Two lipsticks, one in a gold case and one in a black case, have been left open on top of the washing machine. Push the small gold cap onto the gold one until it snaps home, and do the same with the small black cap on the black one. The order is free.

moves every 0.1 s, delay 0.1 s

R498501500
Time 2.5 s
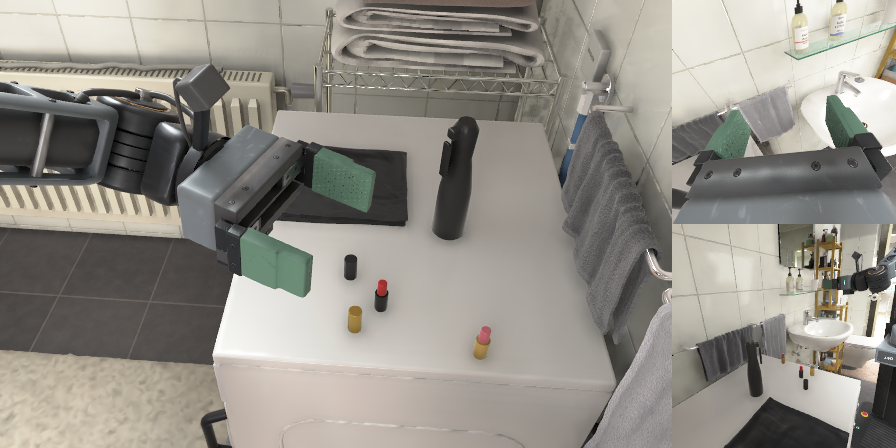C544 R504581329588508454454497411094e407537295

R498503506500499500500
R498507510500498501460
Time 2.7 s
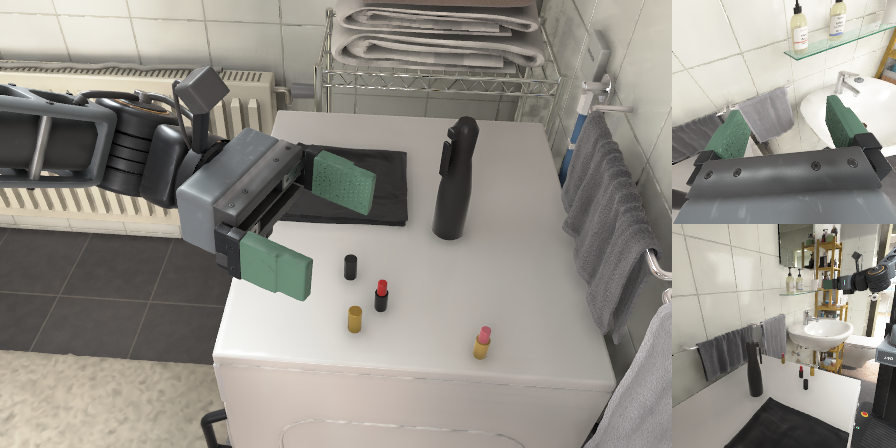C544 R504581329588508454454497411094e407537295

R498514516500496503460
R499521525501494505460
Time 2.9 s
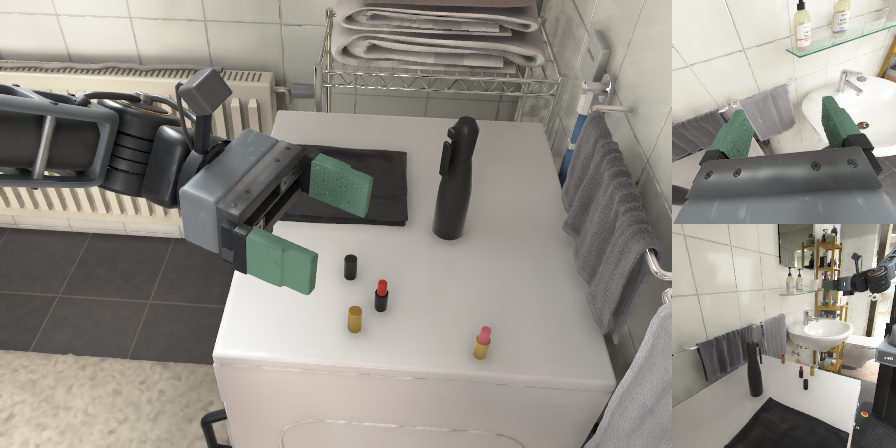C544 R504583331589509456456497410080e408537296

R501529534501492506468
R502536540501490508500
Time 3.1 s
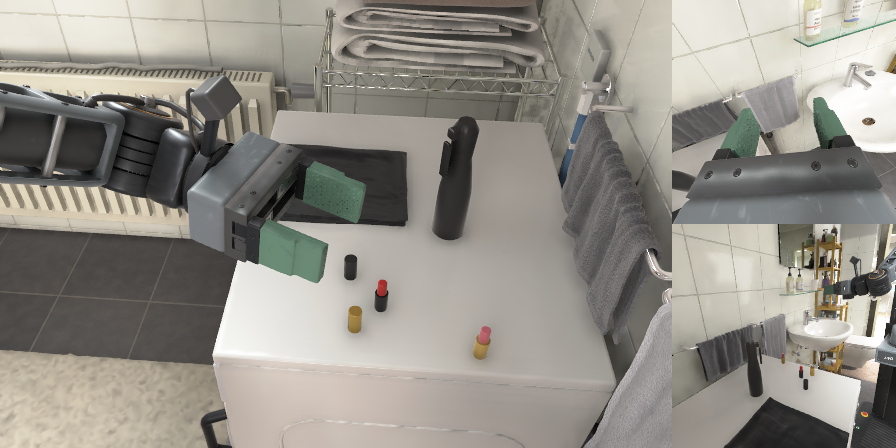C544 R504588337591513460460496408062e410537298

R502539543501489509500
R501539543501489508500
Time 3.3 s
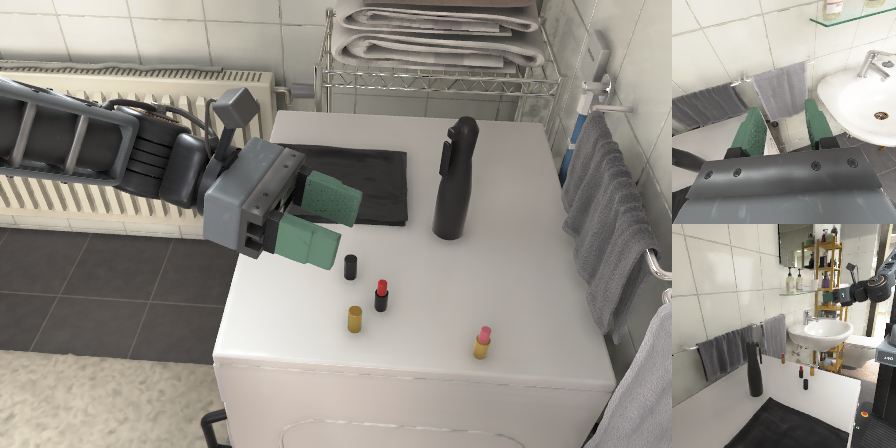C544 R505596345593519467468494405045e413538304

R501540544501489509500
R501541545501488509500
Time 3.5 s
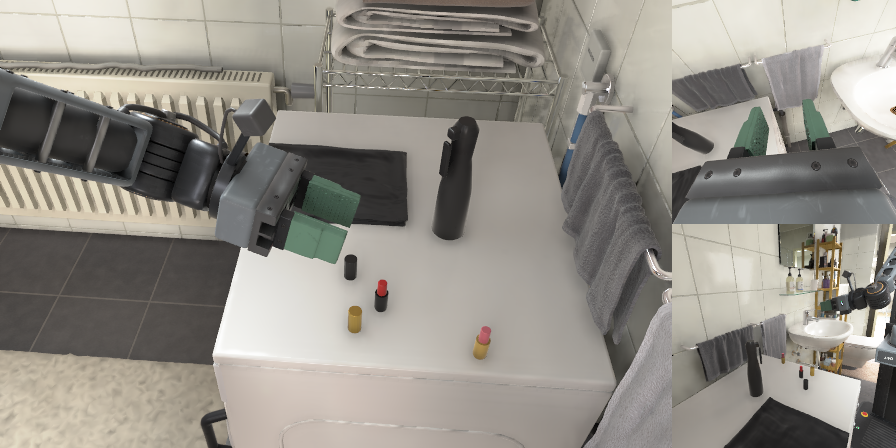C544 R506605354594525475476493403044e417539310

R501540544501488509500
R500540544501488509500
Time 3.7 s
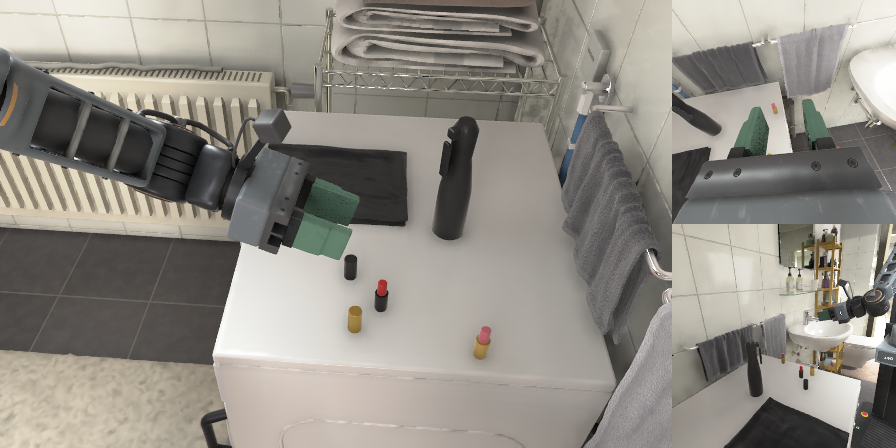C544 R507615366593533485487492401044e422543321

R500539544502488509500
R501539544502489509500
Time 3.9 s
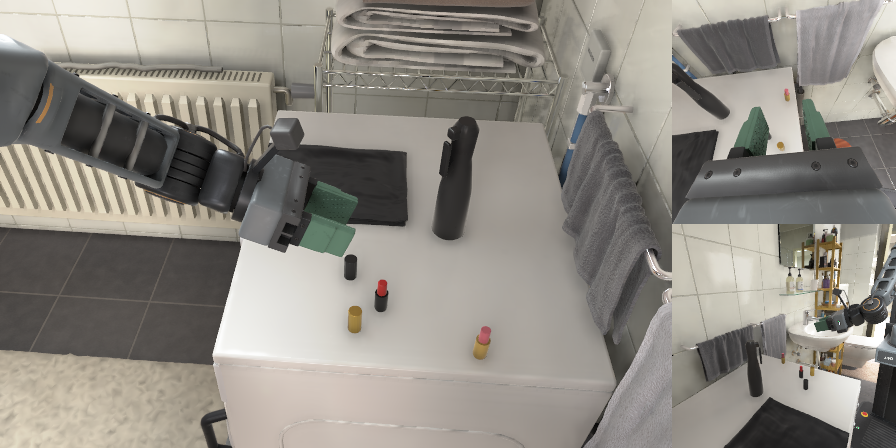C544 R507622373592538492494493400044e423544324

R501540543501488509500
R501540543501488508500
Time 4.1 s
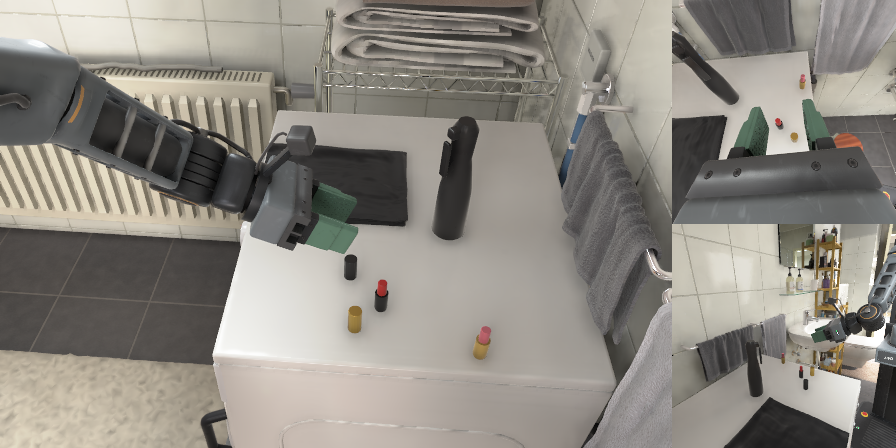C544 R508630382590544499502494400044e426548330

R500541542501488509500
R500542540501488509500
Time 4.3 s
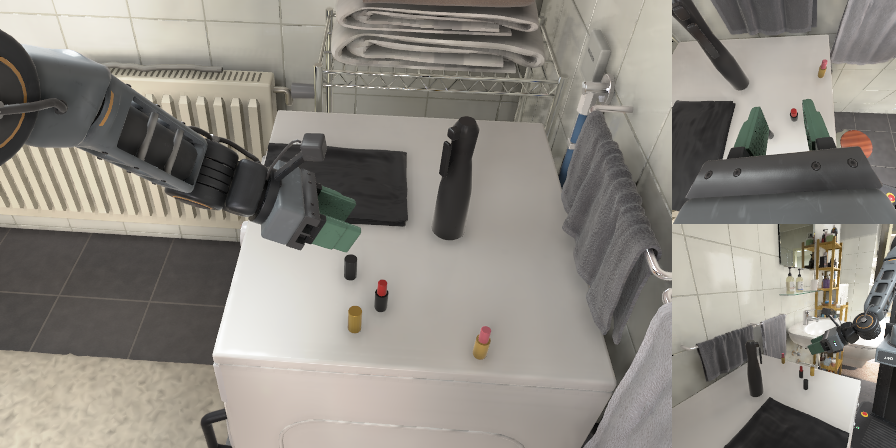C544 R508639391587549507511495401044e430552336

R500540534502489508500
R500536526502491507500
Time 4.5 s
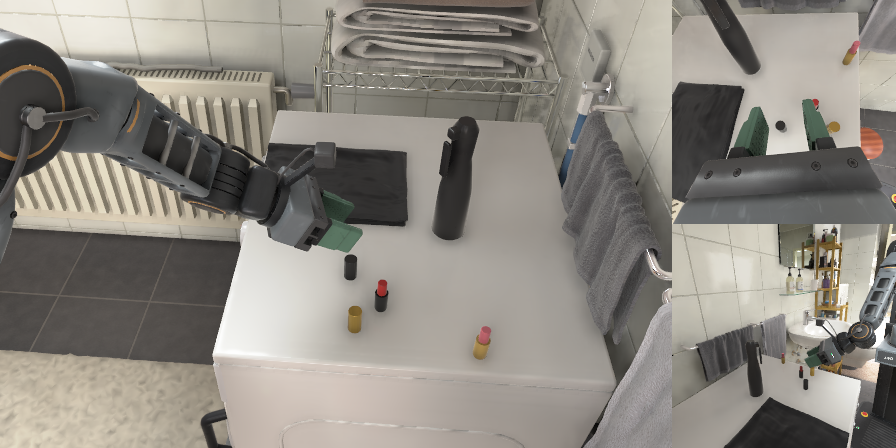C544 R508648399582555515520497402044e433558342

R500528517501493505500
R499519510500495503500
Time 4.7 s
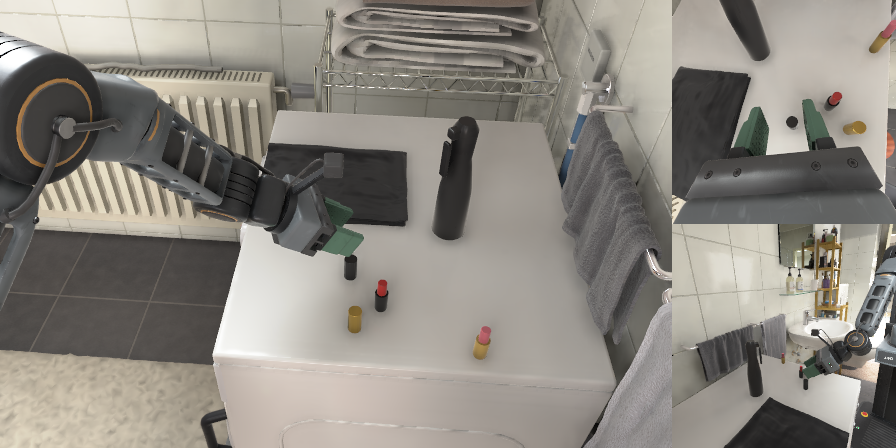C544 R509655404578559520526499403044e435562346

R499510504
hold
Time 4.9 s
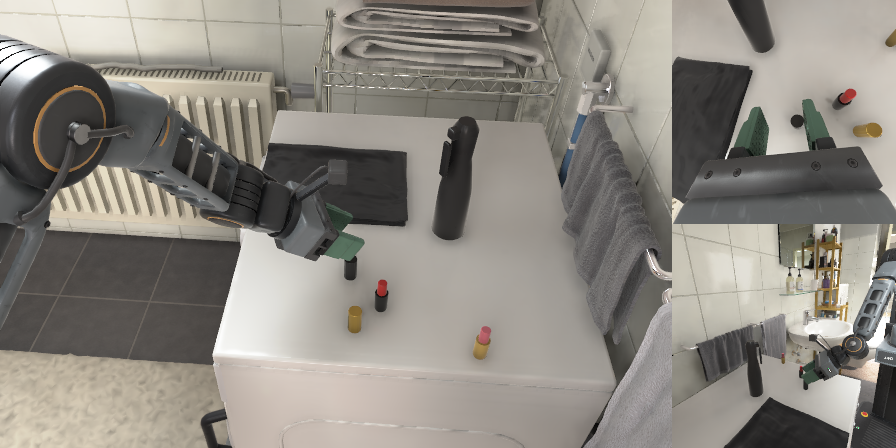C544 R509659406576560523529499404044e437565348

R499501501
hold
R498501501
hold
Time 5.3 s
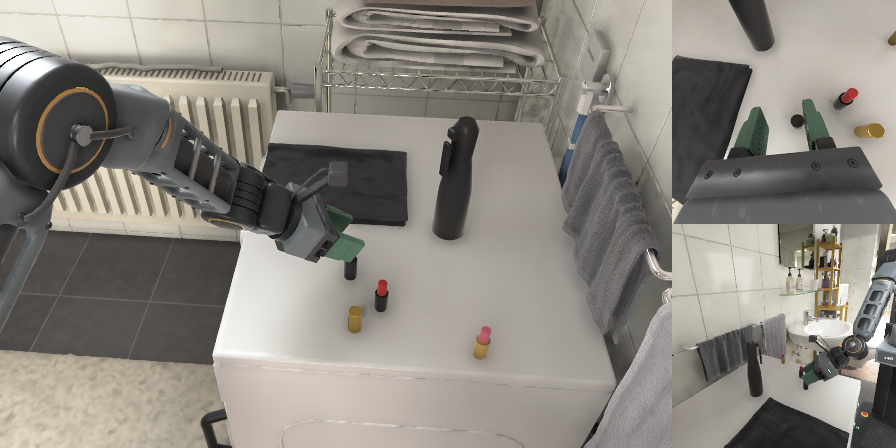C544 R509659406576560523529500404044e437565348

hold
R497501502
hold
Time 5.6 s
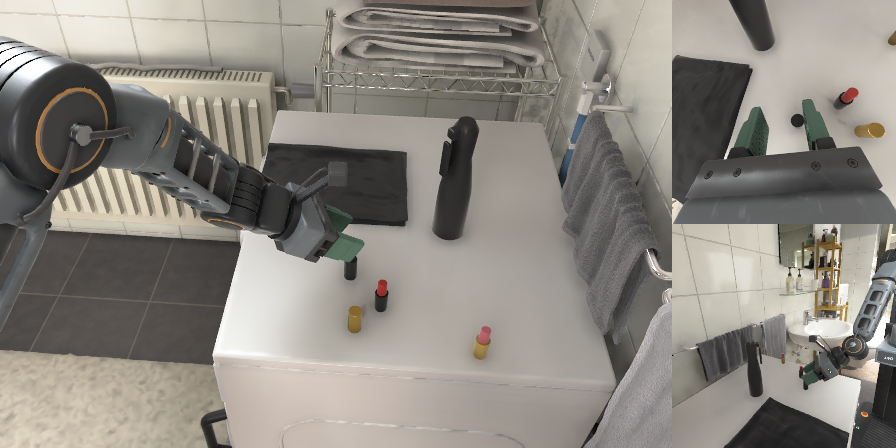C544 R509659406577560523529500404044e437565348

hold
hold
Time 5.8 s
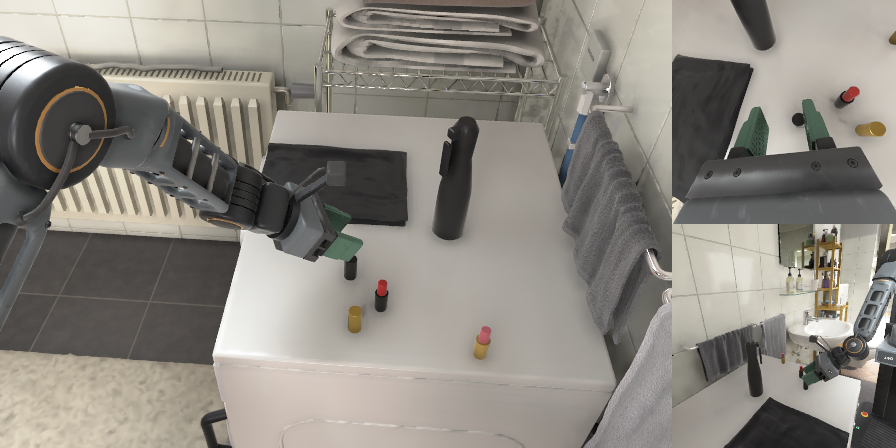C544 R508659406577560523529500404044e437565348

R501502498
R503504495
R504510493501500501500
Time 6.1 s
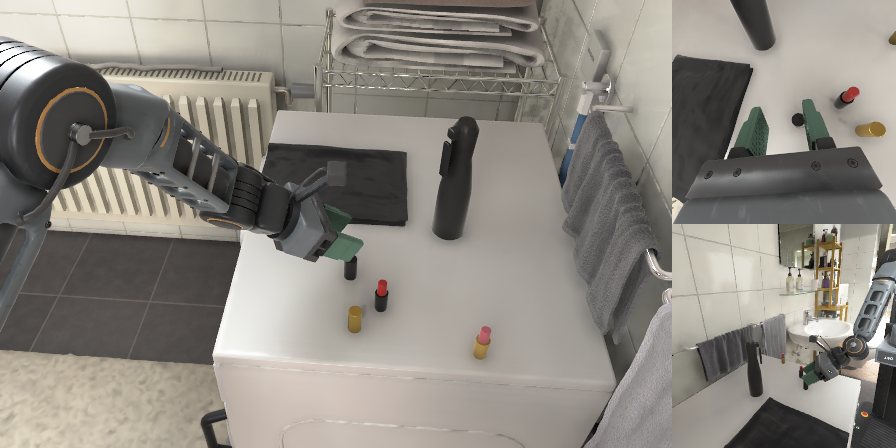C544 R509659405577560523529499404044e437565348

R504516493
R503518495
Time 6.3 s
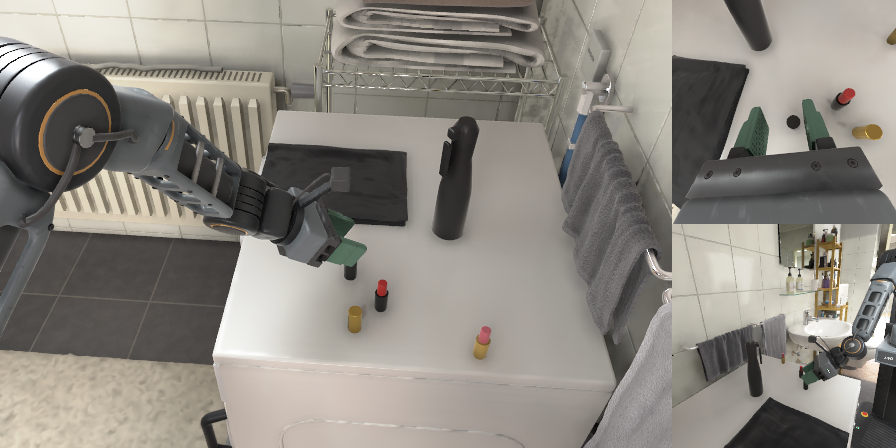C544 R510661404576561523529500404044e438566348

R501517498
R499512501
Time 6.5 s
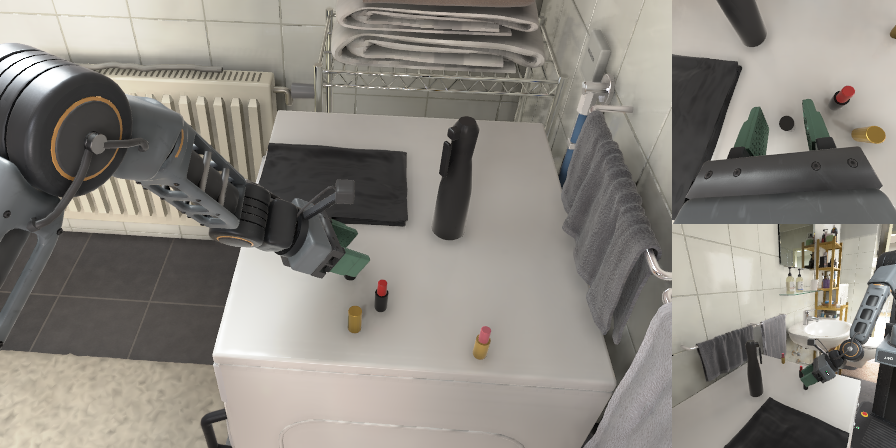C544 R511665402576561523529501404044e440567348

R499509501
hold
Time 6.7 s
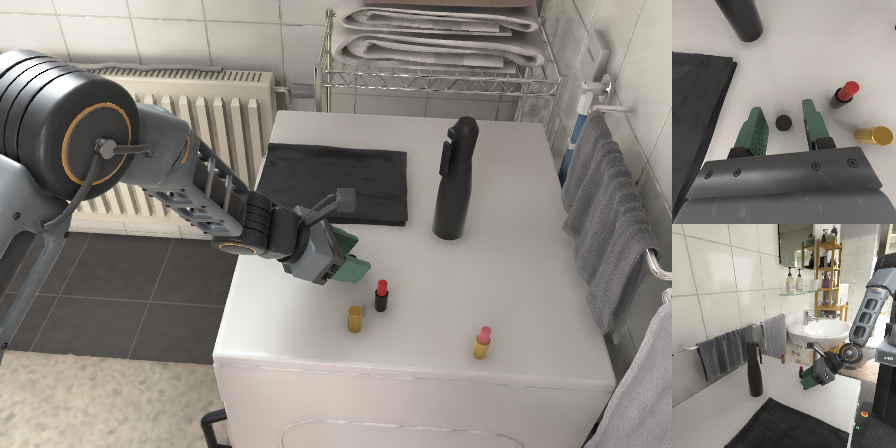C544 R511667402576561523529501404044e441569349

R499502501
hold
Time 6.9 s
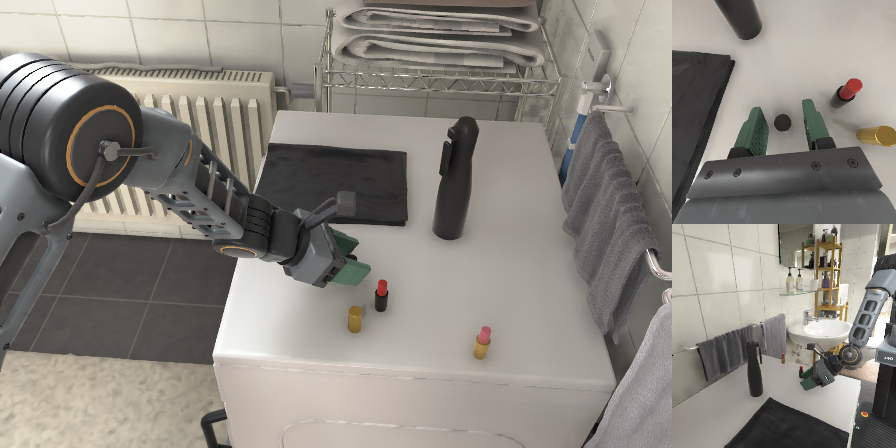C544 R511668402576561523529501404044e441570350

R498501502500499500460
R498501501500499500460
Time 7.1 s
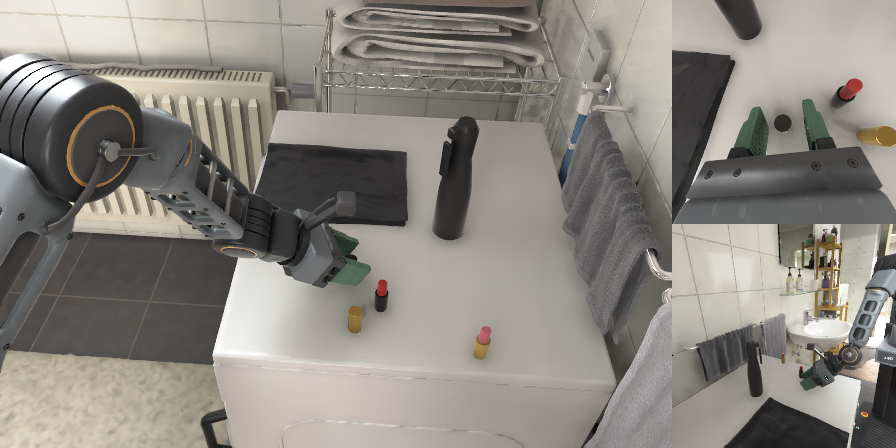C544 R511668402576561523529501404044e441570350

R499501501500500500460
R499501501500501500460
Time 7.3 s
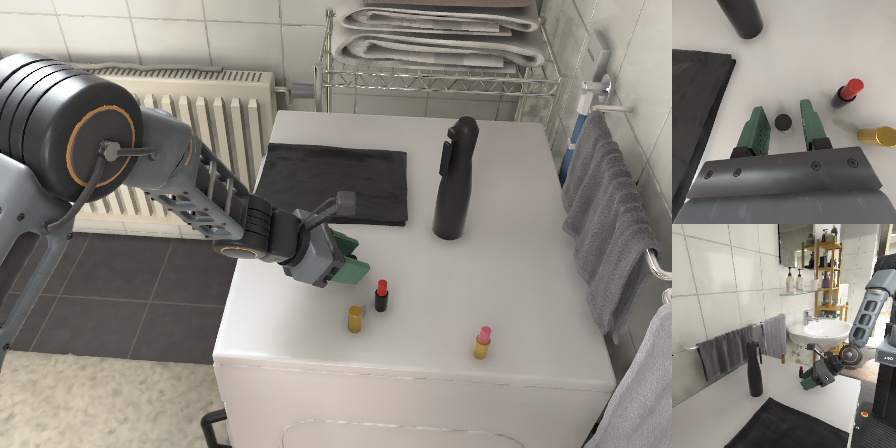C544 R511668402576561524530501405035e441570350

hold
hold
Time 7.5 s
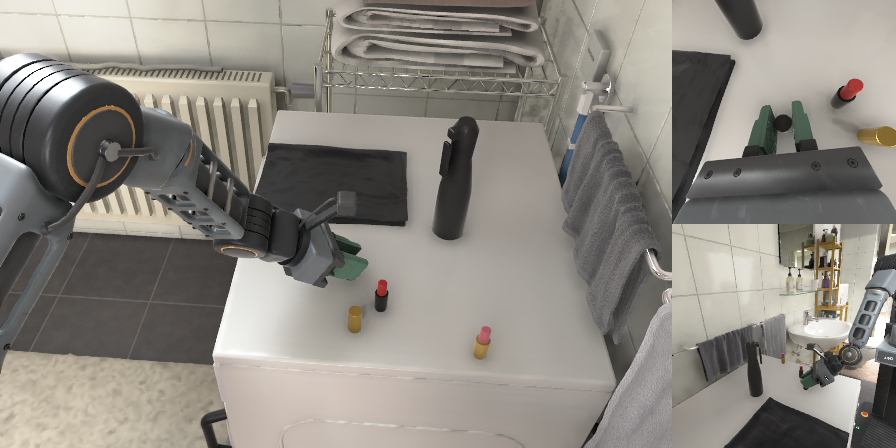C544 R511668402576561523529501404018e441570350

hold
hold
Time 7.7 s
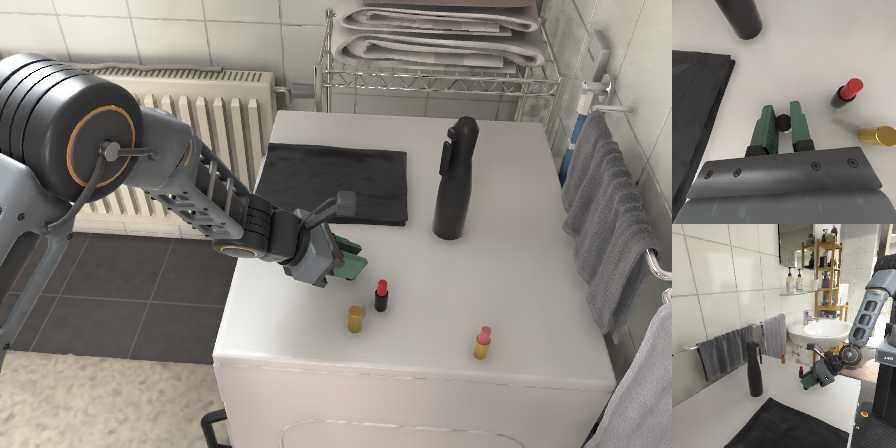C544 R511668402576561523529501404017e441570350

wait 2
R498496501
R499490501
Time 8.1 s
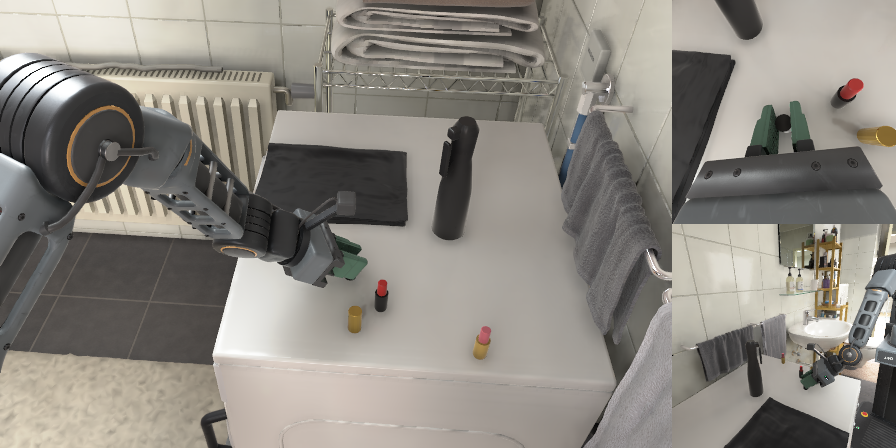C544 R511668402576561523529501404017e441570350

R499481499
R501473495
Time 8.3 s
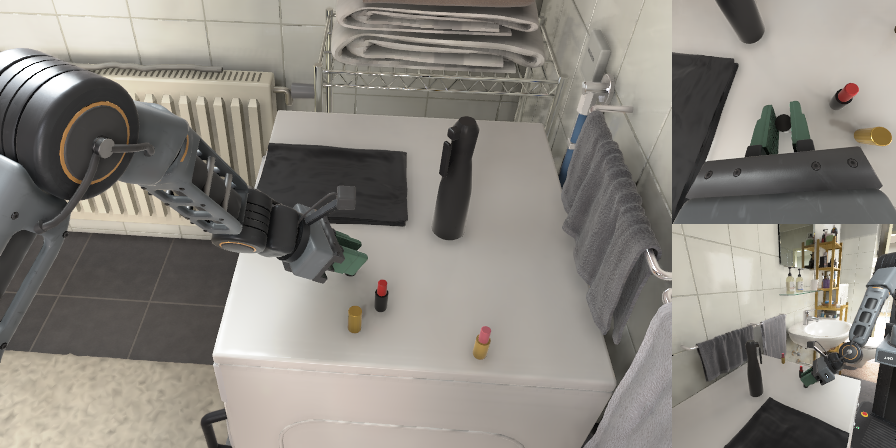C544 R511665402576561523529501404017e440568349

R505470483500501500500
R508472472500502500500
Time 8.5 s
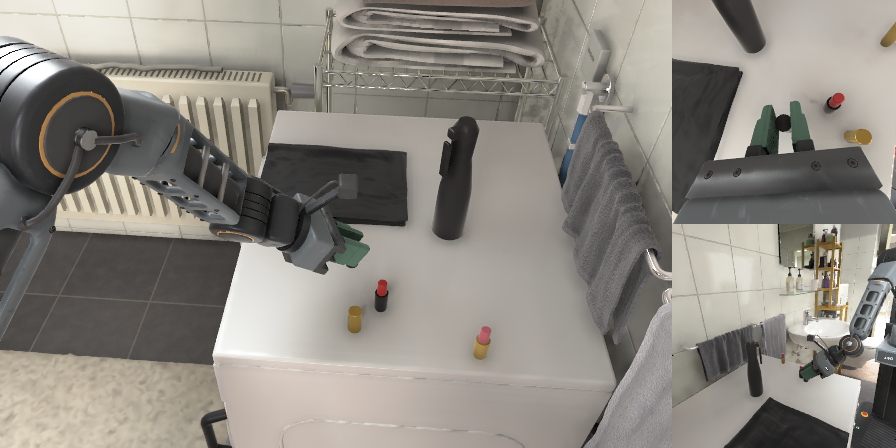C544 R512658400576561523529501404017e439564346

R510483468500502500500
R509492470500502500500
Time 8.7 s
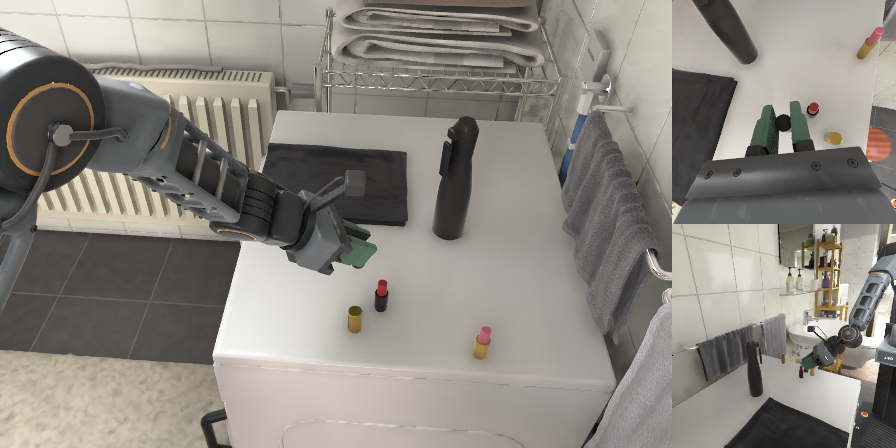C544 R514653393576561523528501404017e438559340

R506499479
R503501488
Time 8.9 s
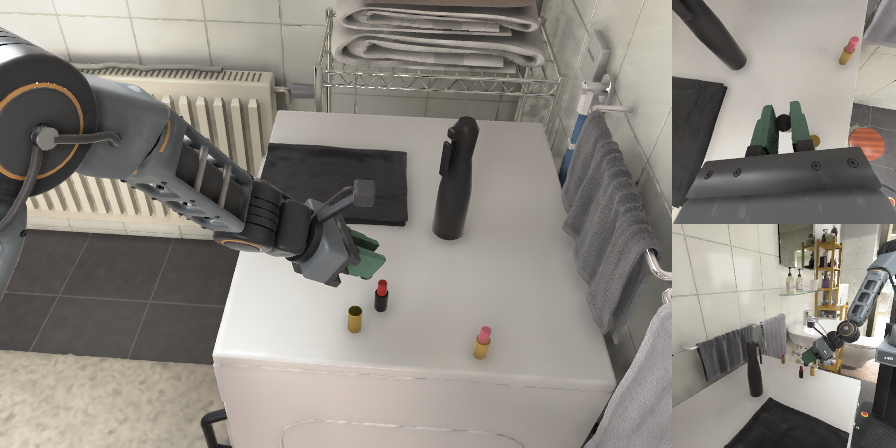C544 R516652387576561522526501404017e438556336

hold
R499501500
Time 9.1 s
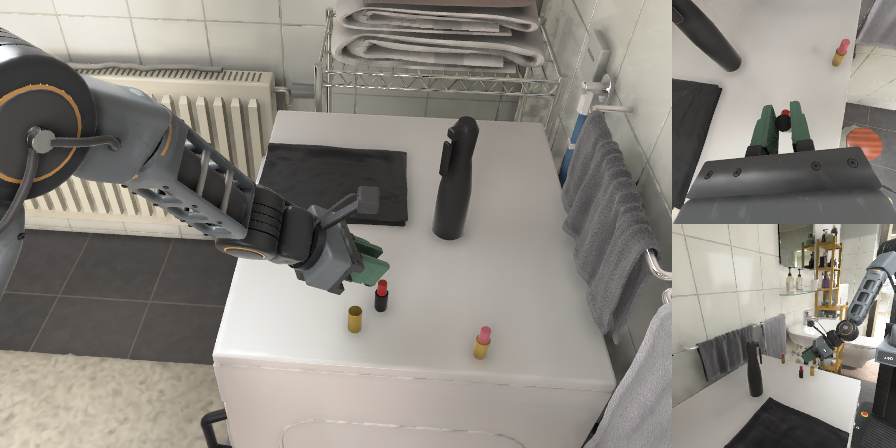C544 R517652385576561521526501404017e439555334

hold
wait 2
R501501503
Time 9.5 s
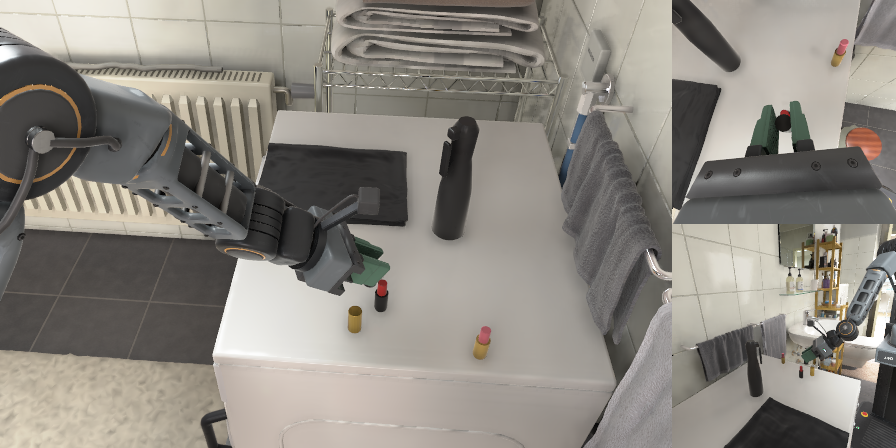C544 R517652385576561521526501403017e439555335

R504501505
R507502505
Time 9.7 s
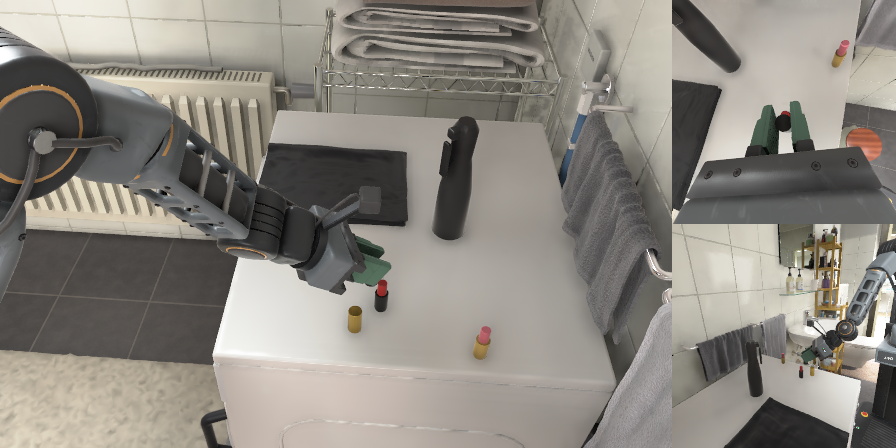C544 R518652385576561521526501403017e439555335

R507502505
R506503505
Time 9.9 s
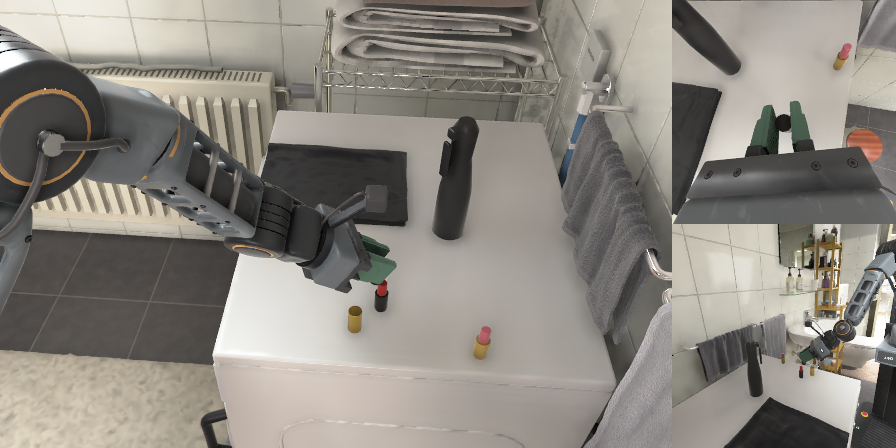C544 R520652386576561521526501403017e440556335

R504504505
R501505503
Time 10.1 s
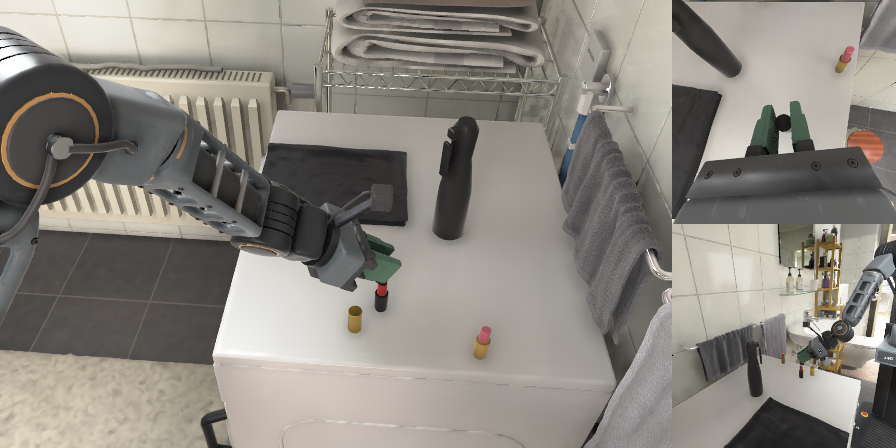C544 R521653387576561521526501403017e441557336

R499507501
R498507501
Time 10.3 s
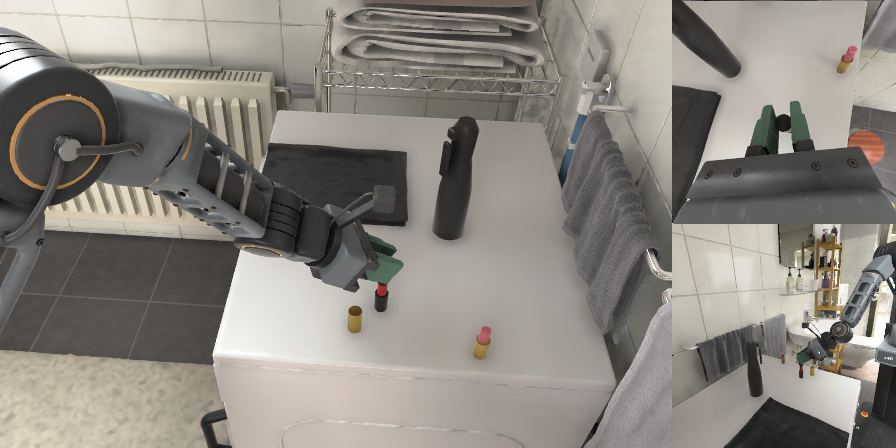C544 R522654387576561521526501403017e442558336

R498507501
R498505501
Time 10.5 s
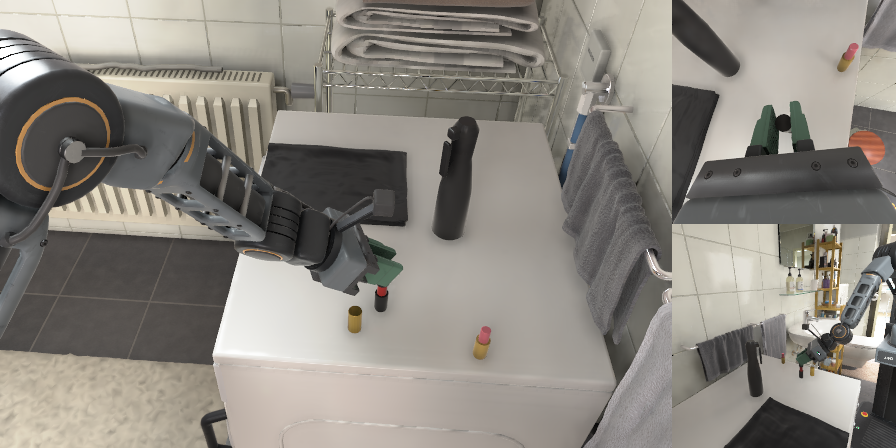C544 R522655387576561521526501403017e442559337

hold
hold
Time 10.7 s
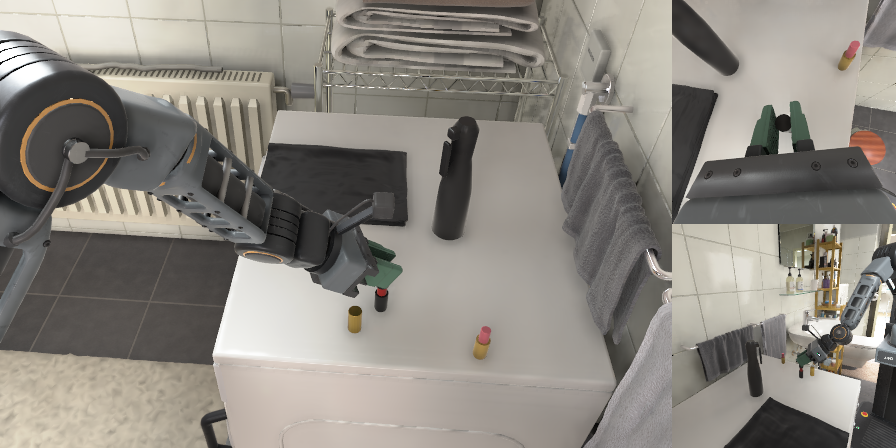C544 R521656387576561521526501403017e443559337

hold
R499504502
R499508502
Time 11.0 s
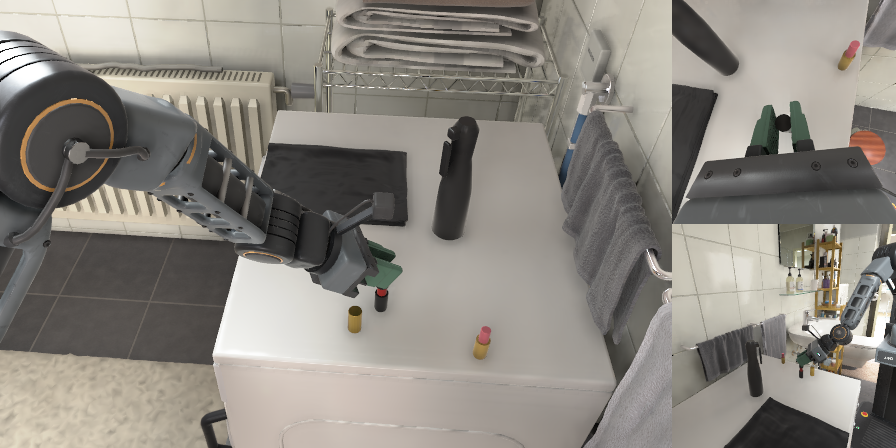C544 R522656387576561521526501403017e443560338

R499510501
R498510501
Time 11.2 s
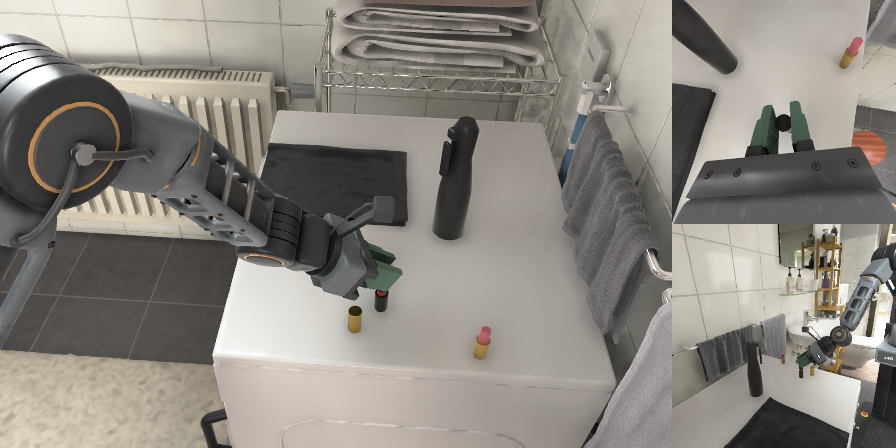C544 R522658387576561521526501403017e443560338

R498510501
R498510501
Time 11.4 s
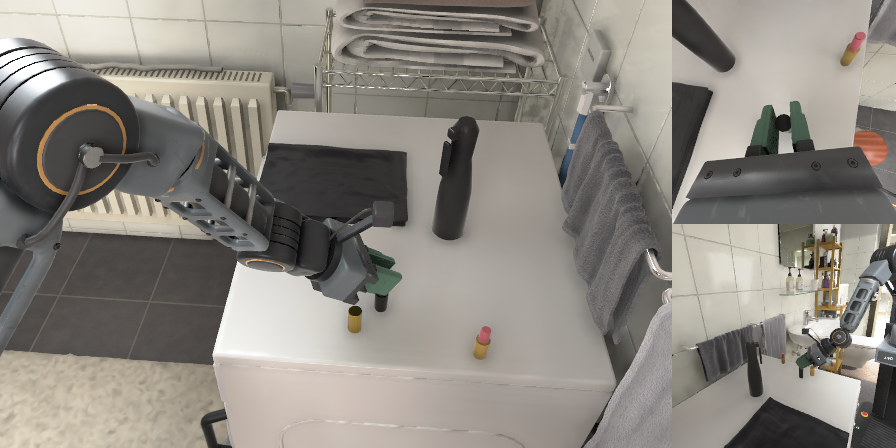C544 R522660387577561521526501403017e444561339

R498513501
R498517501499500501500
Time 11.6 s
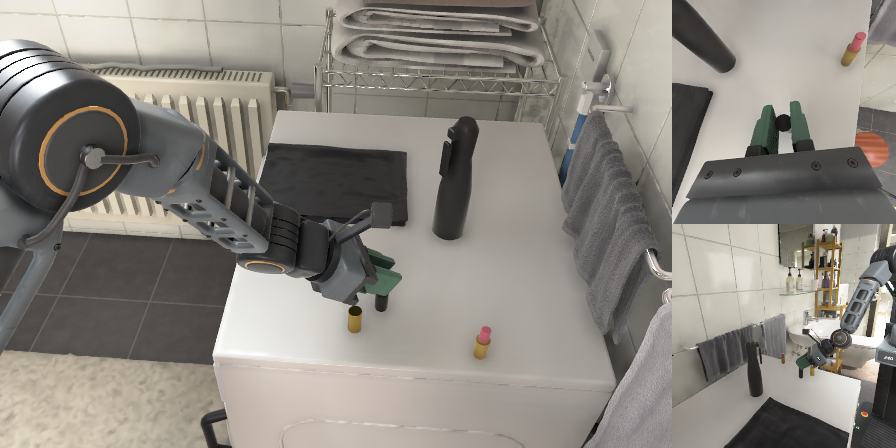C544 R522660387577560522526501403017e444562339

R498519501
R499521501
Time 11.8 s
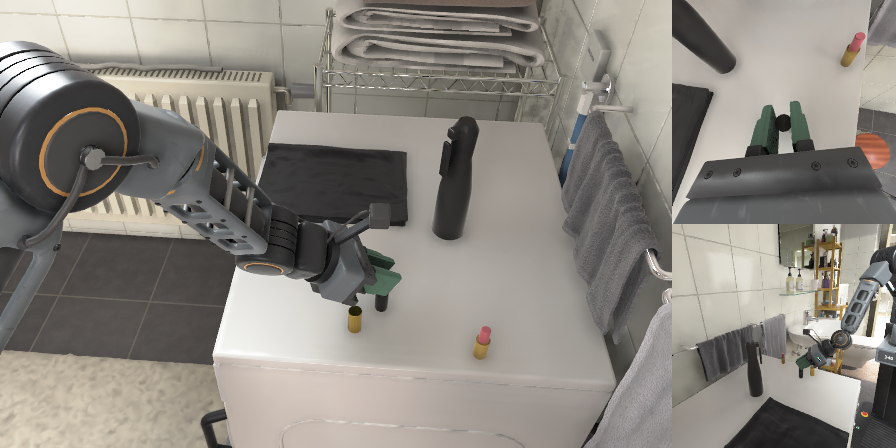C544 R522660387578558522526501403017e444562340

hold
hold
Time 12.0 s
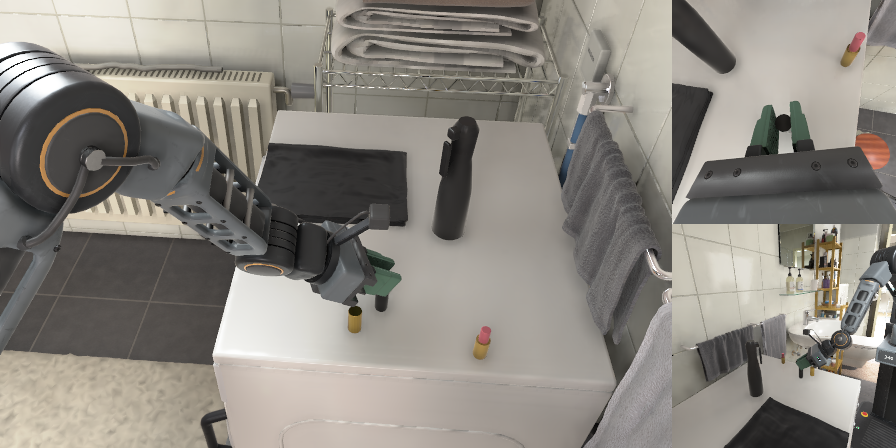C544 R522660387578558522526501403017e445563340

R499514501
R498507501
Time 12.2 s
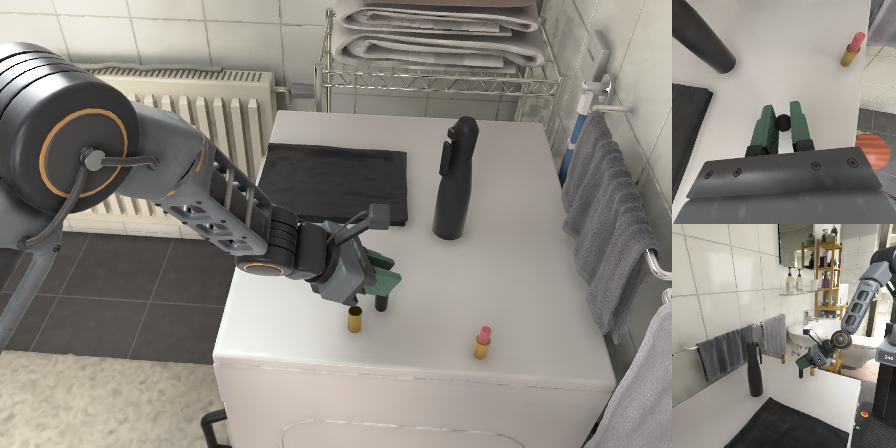C544 R522660387578559522526501403017e445563340

R498501501
R498496501
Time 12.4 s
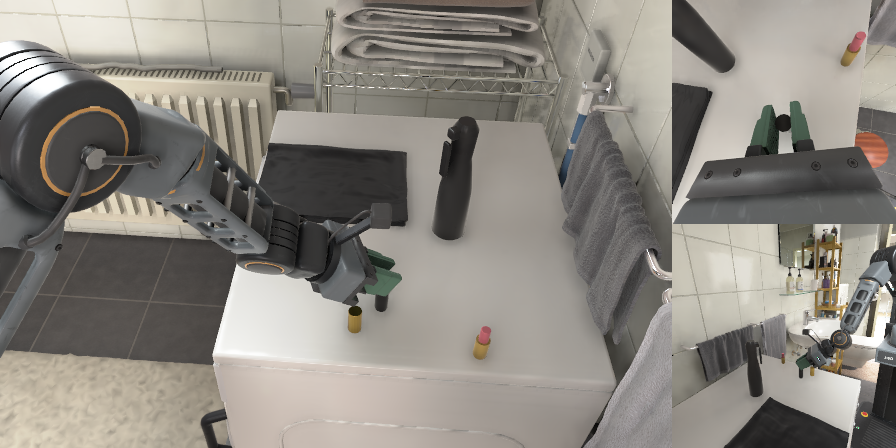C544 R522660387577560521526501403017e444562340

hold
hold
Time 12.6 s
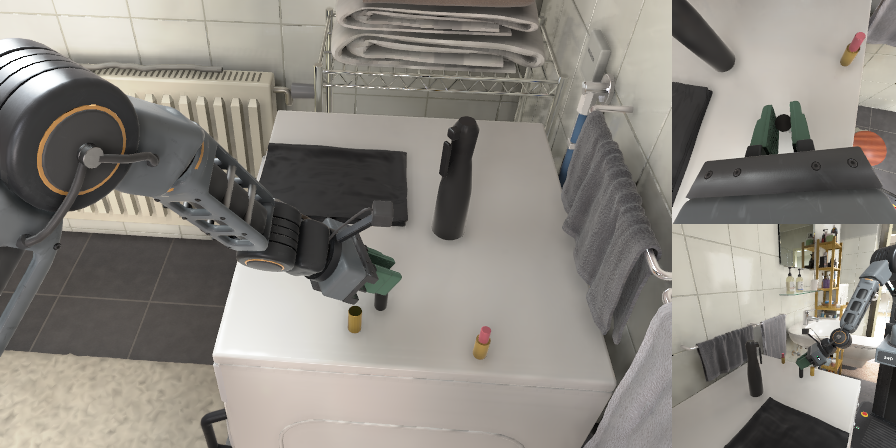C544 R522659387577561521526501403017e444561339

R499500501
hold
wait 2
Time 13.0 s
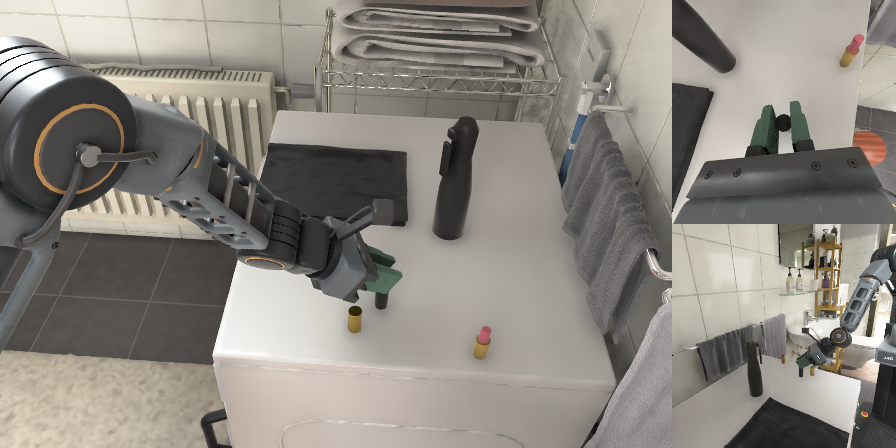C544 R522658387577561521526501403017e444561339

R498503502
R498505501500500500516
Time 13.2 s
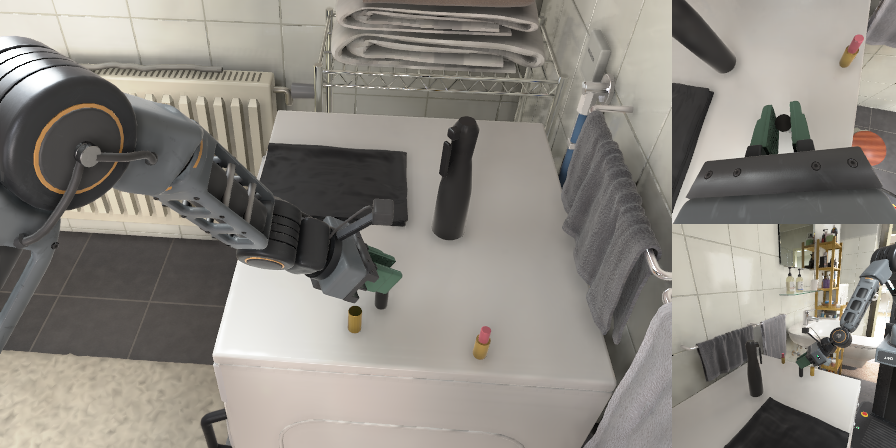C544 R522658387577561521526501403017e444561339

R498505501
hold
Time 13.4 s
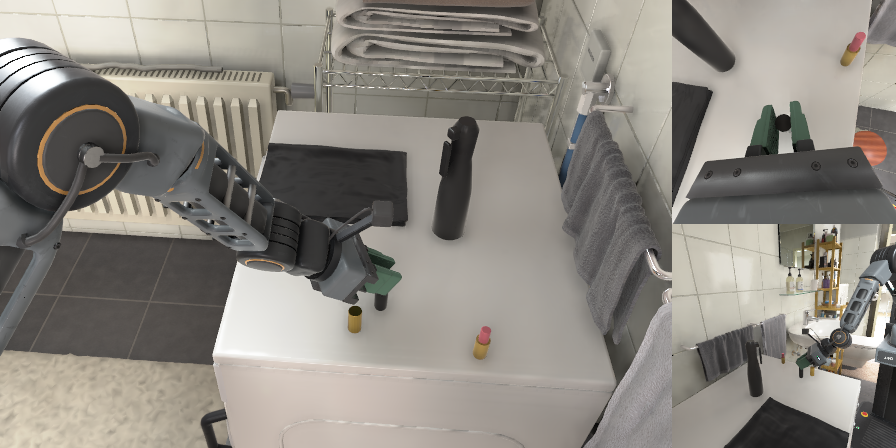C544 R521660387577561521526501403022e444562339

hold
hold
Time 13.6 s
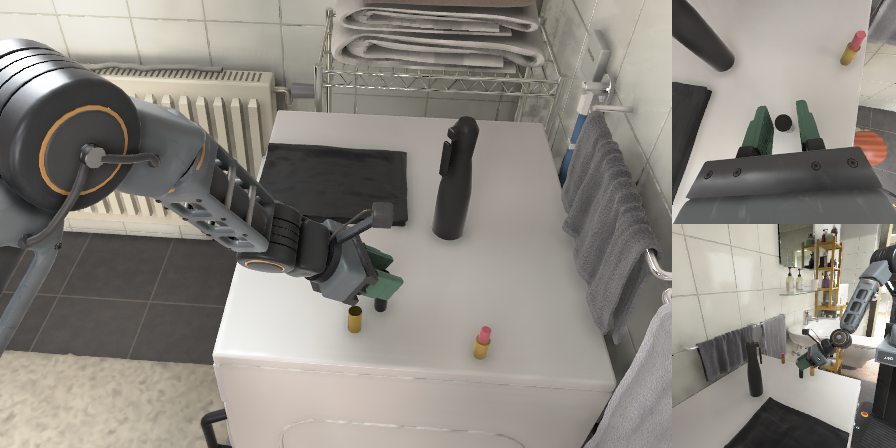C544 R521660387577561521526501403033e444562339

hold
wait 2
R497496501
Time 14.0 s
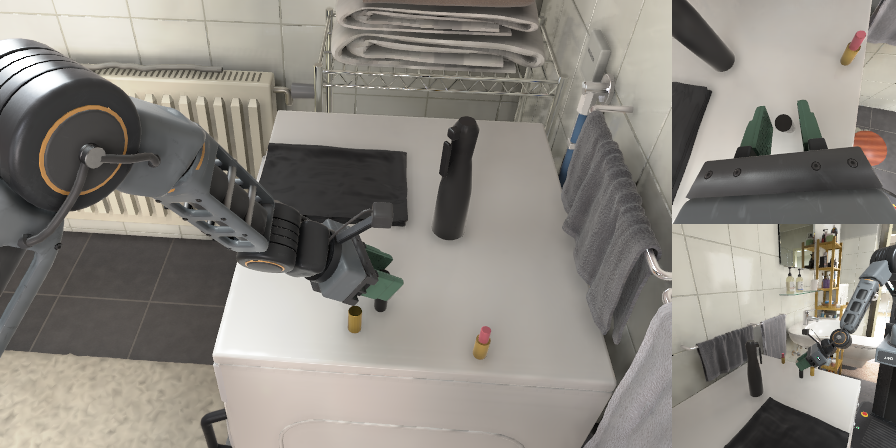C544 R521660387577561521526501403033e444562339

R494491499
R485488493
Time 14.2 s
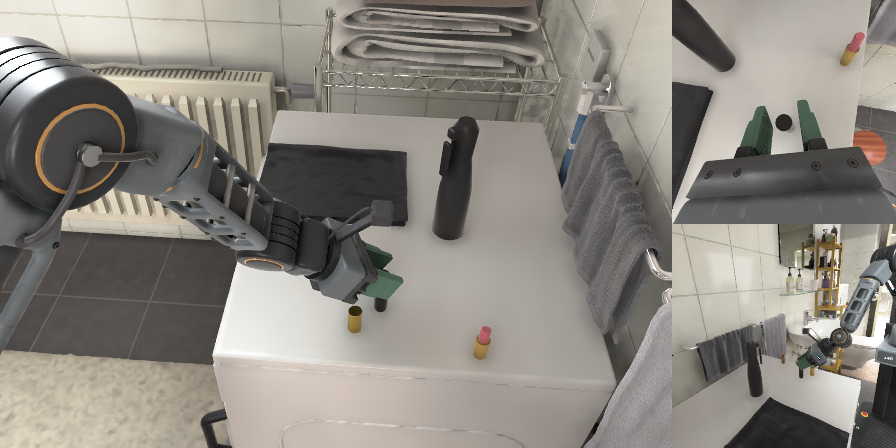C544 R521658387577561521526501403033e444561339

R477489487500501499510
R473497483
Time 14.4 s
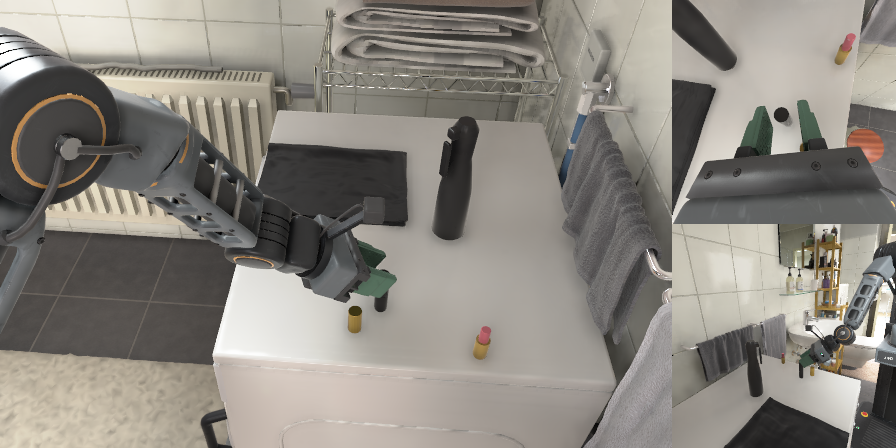C544 R517655385577561521526501403033e441558337

R473506482
R479508486
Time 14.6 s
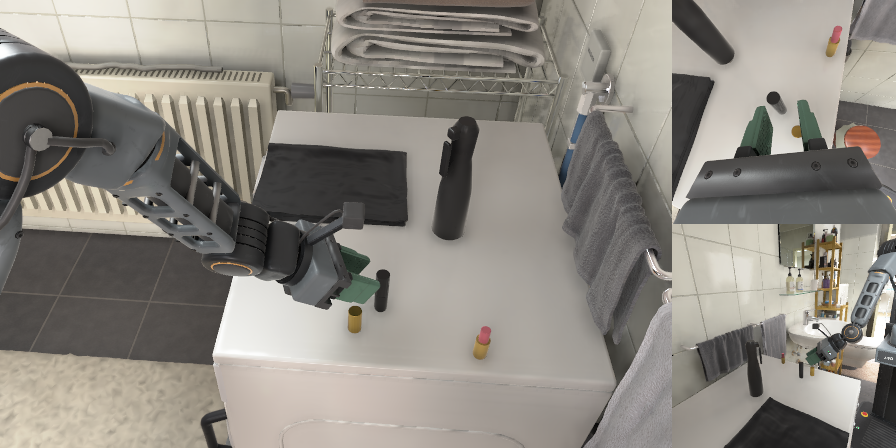C544 R512655380577560521525501403033e438555335

R487506493
R493504498
